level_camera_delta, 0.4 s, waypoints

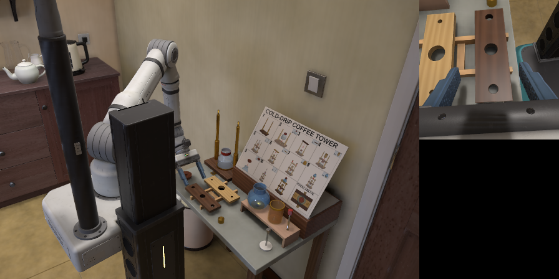R -40 852 1157, 43 68 -59, -81 0 -59, 78. Base. Camera 929, 1 49 87, 100 -3 0

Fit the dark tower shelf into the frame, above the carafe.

R491553507500502500500
